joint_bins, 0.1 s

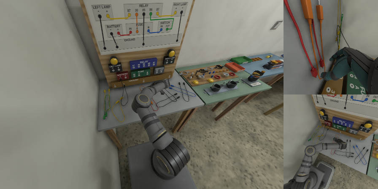R joints -21 80 -73 83 128 97 -173, 611 -58 38, 69 7 -72, -9 100 0, 29, tips 13 11 104, 13 68 105, 6 36 62. Torso joints 518. Base. Head -15 48. Camera 16 138 669, 65 -17 -74, -26 -97 0

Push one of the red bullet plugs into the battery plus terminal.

128 130 129 125 128 126 128 69 128 128 128 128 127 128 128 128 128 128 128 128 128 128 128
